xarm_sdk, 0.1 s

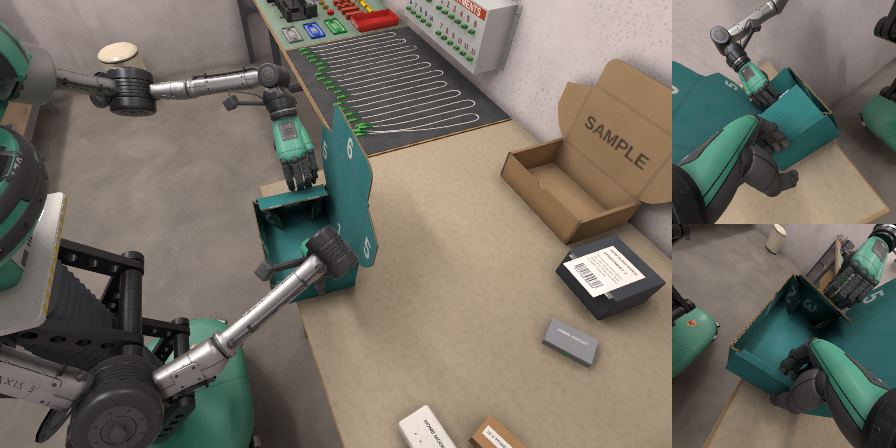R 488 -113 28, 0 -8 -100, 3 100 -8, 23, tips 14 22 126, 21 60 124, 4 60 124, -13 59 121, -28 59 109. L 501 125 83, 3 -6 -100, 2 100 -6, 33, tips 15 -19 124, 21 -67 124, 4 -68 123, -13 -73 121, -28 -77 109. Base. Camera 419 -531 693, 17 62 -76, 95 -30 -4
right.set_servo_cartesian([488.0, -113.1, 28.2, -175.4, 0.1, 178.5])
right.set_gripper_position(204)
right.move_thumb(13.8, 21.9, 126.1)
right.move_index(21.1, 59.5, 124.0)
right.move_middle(4.2, 60.3, 124.4)
right.move_ring(-12.6, 59.3, 120.9)
right.move_little(-27.6, 59.3, 109.3)
left.set_servo_cartesian([500.5, 124.8, 83.0, -176.8, 1.6, 178.8])
left.set_gripper_position(296)
left.move_thumb(14.8, -19.1, 123.8)
left.move_index(20.8, -67.1, 124.2)
left.move_middle(4.1, -67.9, 123.1)
left.move_ring(-12.6, -73.1, 120.8)
left.move_little(-27.9, -77.3, 109.0)
base.move(0.0, 0.0, 0.0)

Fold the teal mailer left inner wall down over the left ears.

right.set_servo_cartesian([488.5, -108.9, 26.8, -175.7, 0.1, 178.6])
right.set_gripper_position(79)
right.move_thumb(14.8, 43.9, 121.1)
right.move_index(21.2, 57.5, 124.0)
right.move_middle(4.3, 58.4, 123.5)
right.move_ring(-12.5, 58.9, 120.5)
right.move_little(-27.7, 59.8, 109.3)
left.set_servo_cartesian([500.1, 122.1, 77.8, -177.2, 1.3, 178.6])
left.set_gripper_position(413)
left.move_thumb(14.9, -18.2, 124.9)
left.move_index(20.8, -81.1, 125.2)
left.move_middle(4.1, -79.9, 126.1)
left.move_ring(-12.6, -78.1, 121.8)
left.move_little(-27.9, -77.6, 109.0)
